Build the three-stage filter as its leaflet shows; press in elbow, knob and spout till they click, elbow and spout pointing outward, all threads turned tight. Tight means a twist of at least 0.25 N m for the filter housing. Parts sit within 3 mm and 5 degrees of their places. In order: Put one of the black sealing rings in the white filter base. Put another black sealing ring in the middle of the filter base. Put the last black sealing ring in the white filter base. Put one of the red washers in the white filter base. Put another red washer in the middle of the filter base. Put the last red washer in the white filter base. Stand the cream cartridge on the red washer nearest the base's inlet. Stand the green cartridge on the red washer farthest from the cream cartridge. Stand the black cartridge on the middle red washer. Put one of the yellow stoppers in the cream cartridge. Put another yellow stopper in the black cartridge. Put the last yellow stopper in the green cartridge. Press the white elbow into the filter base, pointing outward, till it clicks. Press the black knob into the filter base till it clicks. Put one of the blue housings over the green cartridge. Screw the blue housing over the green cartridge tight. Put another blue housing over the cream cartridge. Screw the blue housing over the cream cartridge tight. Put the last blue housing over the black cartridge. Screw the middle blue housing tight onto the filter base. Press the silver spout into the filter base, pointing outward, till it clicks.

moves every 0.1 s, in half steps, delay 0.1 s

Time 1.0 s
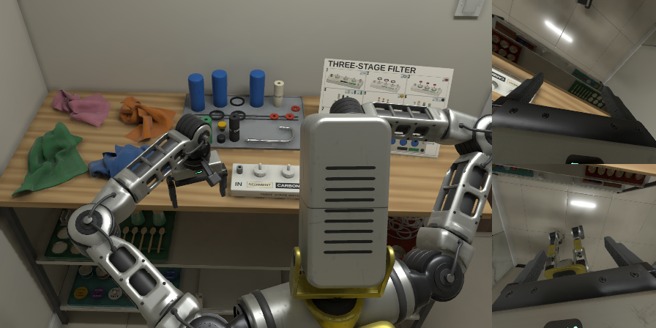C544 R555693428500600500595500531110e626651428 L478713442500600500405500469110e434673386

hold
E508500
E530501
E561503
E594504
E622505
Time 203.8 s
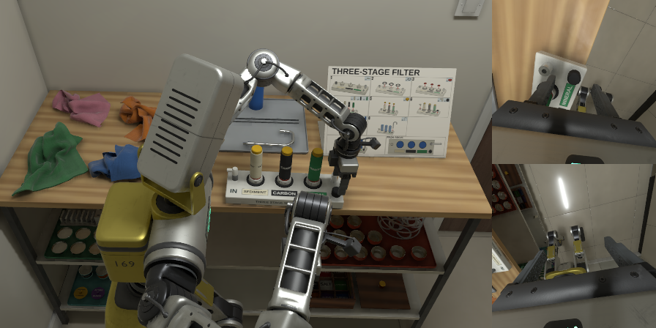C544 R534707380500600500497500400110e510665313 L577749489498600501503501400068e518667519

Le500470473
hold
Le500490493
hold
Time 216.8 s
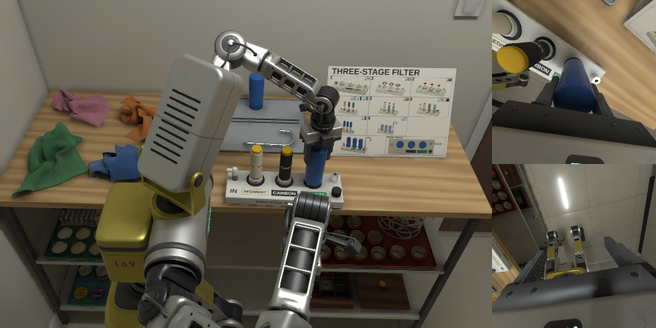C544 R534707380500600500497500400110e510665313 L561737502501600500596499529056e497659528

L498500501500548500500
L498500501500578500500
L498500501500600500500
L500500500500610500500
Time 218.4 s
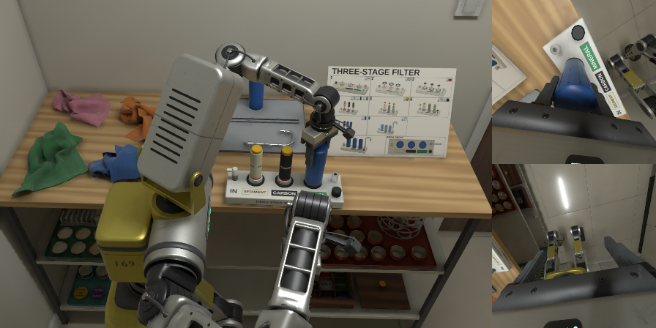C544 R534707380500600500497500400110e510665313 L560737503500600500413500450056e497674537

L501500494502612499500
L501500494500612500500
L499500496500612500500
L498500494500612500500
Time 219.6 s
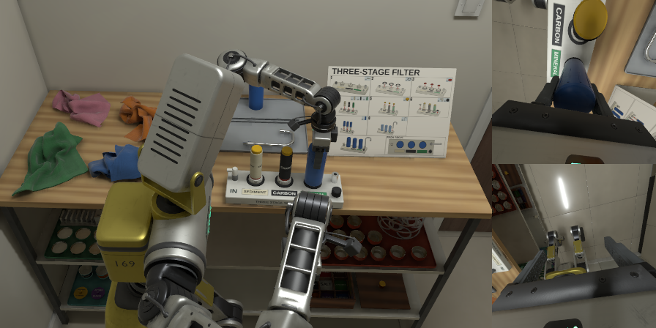C544 R534707380500600500497500400110e510665313 L561738503500600500517500599056e498680539

hold
L500498500
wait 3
L498500501500500500510
hold
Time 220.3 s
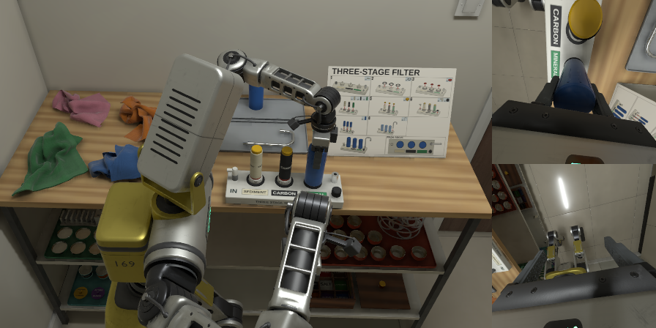C544 R534707380500600500497500400110e510665313 L561738503500600500518500598061e498680539

L500500500500498500500
L499500498500480500500
L498500497499456498500
L498502497499428498500
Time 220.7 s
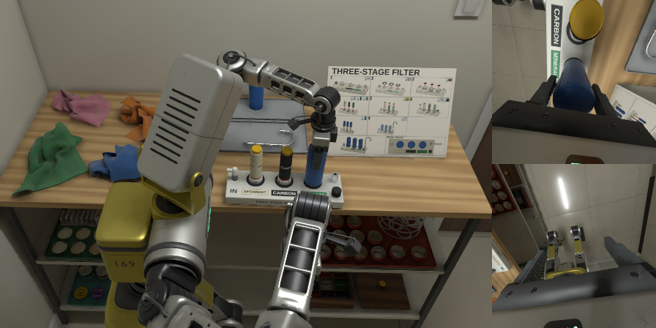C544 R534707380500600500497500400110e510665313 L561738503500600500507500600066e498679539

L499502498500402500500
L500500500500390500500e500494497
L500500500500386500500
L500500500498386501500
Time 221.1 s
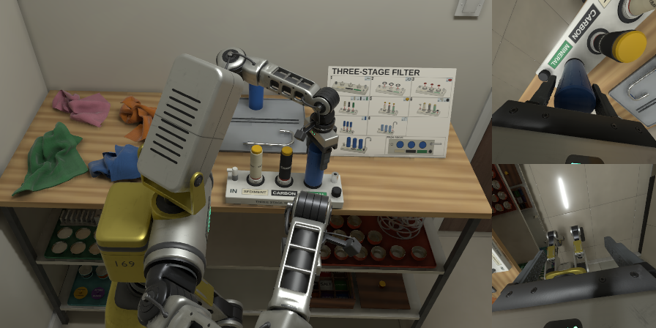C544 R534707380500600500497500400110e510665313 L561738502501600500440500580066e498678538

L500500500497386500500
L500500500499386498500e499496498
L500500500500386500500
L500500500500386500500
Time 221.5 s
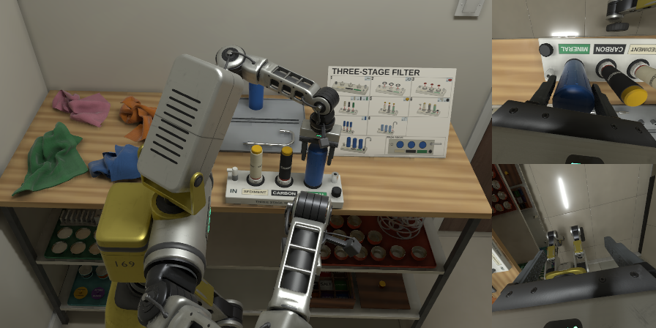C544 R533707380500600500497500400110e510665313 L561738502501600500400501508066e498676538

L500500500500386500500
L500500500500386500500e499492498
L500500500499386498500
L500500500497386500500
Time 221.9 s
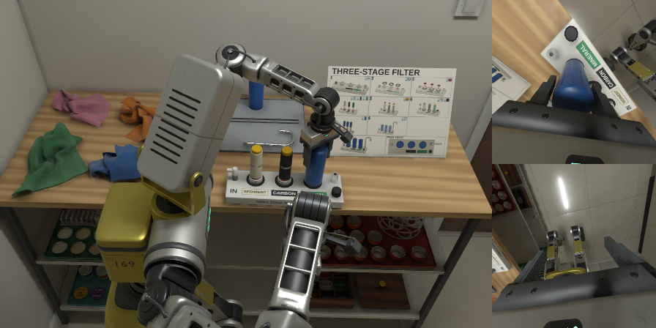C544 R533707380500600500497500400110e510665313 L561738502501600500428501430066e497673537

L500500500498386501500
L500498500500386500500
L500500500500386500500e497484492
L500500500500386500500
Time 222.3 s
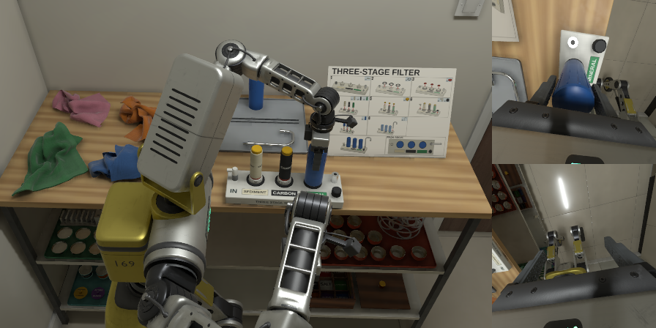C544 R534707380500600500497500400110e510665313 L561738503501600500505500400066e497670535

L500500500500386500500
L500498500500386500500e498482491
L500500500500386500500
L500500500499386498500
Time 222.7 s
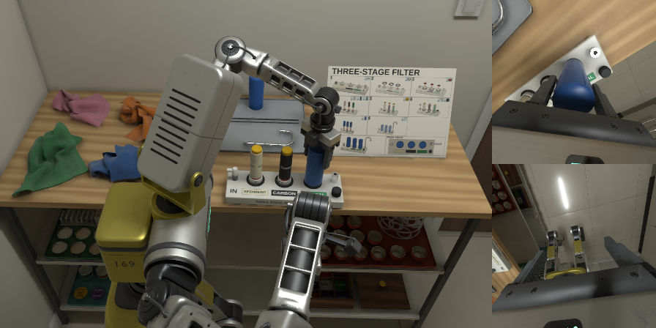C544 R533707380500600500497500400110e510665313 L560738503500600500578500438066e497665533

L500500500499388498500
L500500500498424501500
L500500500500470500500
L500502500500494500500
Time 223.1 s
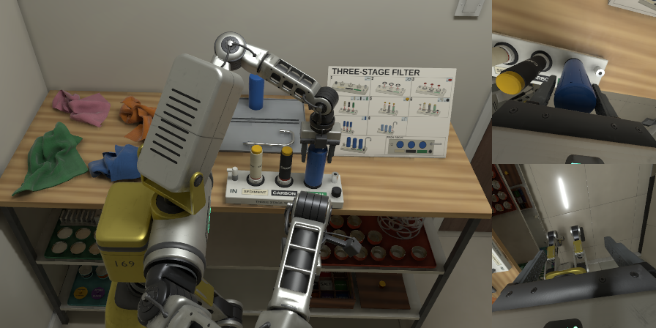C544 R533707380500600500497500400110e510665313 L561738502501600500600499498066e497661530

hold
L500500500500500500486
hold
hold
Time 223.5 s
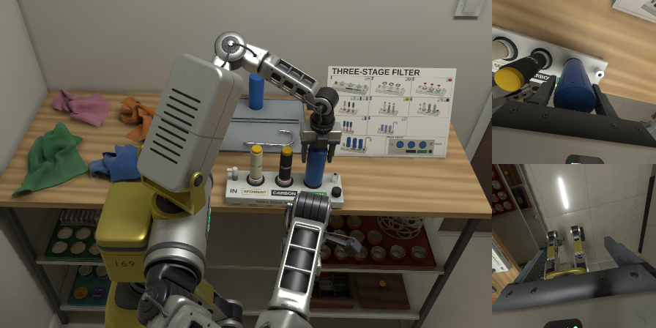C544 R534707380500600500497500400110e510665313 L561738503501600500600499499055e497661530

hold
L500500500500502500495
L500500500500520500500
L500500500500544500500
L500500500500574500500
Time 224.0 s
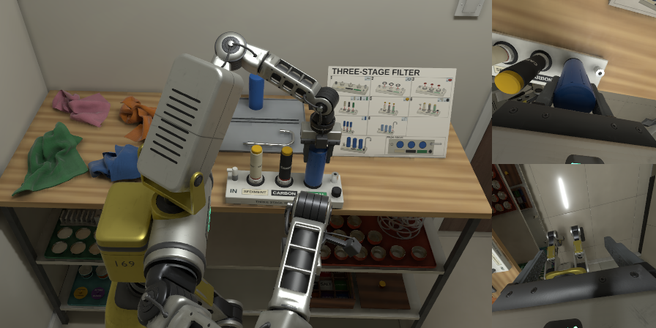C544 R534707380500600500497500400110e510665313 L561738502501600500599499484055e497662531

L500500500500598500500e500526517
L500500500502610499500
L500500500502614499500
L500500500502616499500
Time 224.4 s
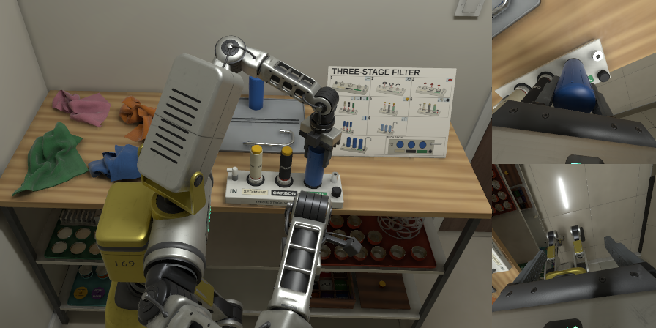C544 R534707380500600500497500400110e510665313 L560738503501600500559499419055e497667534

L502500499502616499500e503522510
L502500499502614499500
L502500499502614499500
L502500499502614499500
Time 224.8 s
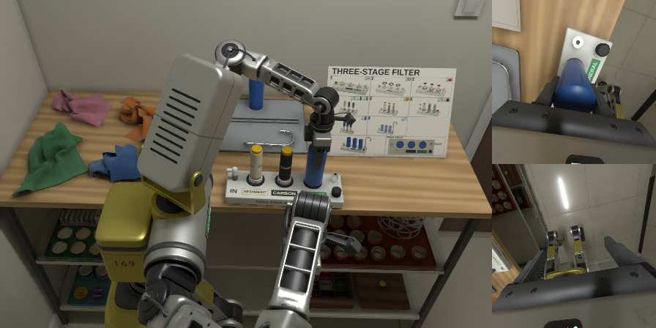C544 R533707380500600500497500400110e510665313 L560738503500600499478499402055e497672536

L502500499502616499500
L502500496502616499500e505518506
L502500496502614499500
L502500496502614499500
